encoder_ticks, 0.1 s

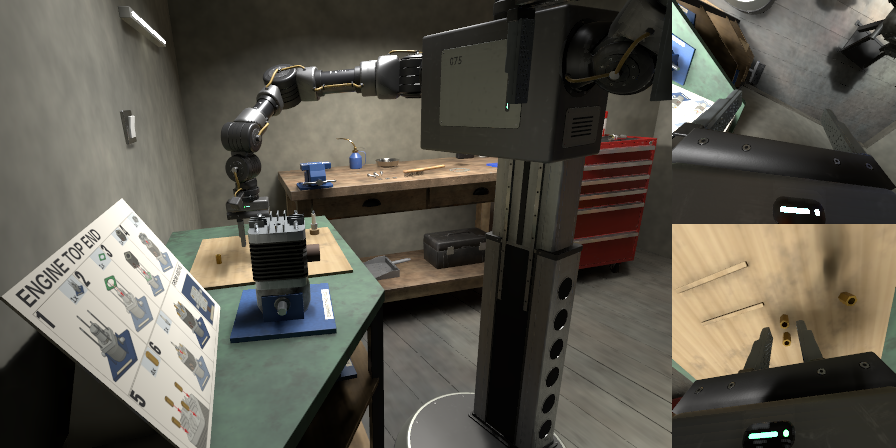R joints 92 46 -125 87 -57 3 -114, 528 -416 61, 0 0 -100, 91 -41 0, 35. L joints -31 140 36 101 -74 39 136, 485 407 427, 0 0 -100, 0 100 0, 110. Torso joints 853. Base. Camera 848 605 425, -48 -83 -30, -86 51 -4
3095,2567,631,3033,1397,2084,748,35,1696,3644,2461,3195,1206,2492,3591,110,853,0,0,2048

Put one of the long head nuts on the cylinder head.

3092,2566,631,3030,1400,2083,747,35,1696,3645,2462,3195,1205,2492,3592,110,853,0,0,2048
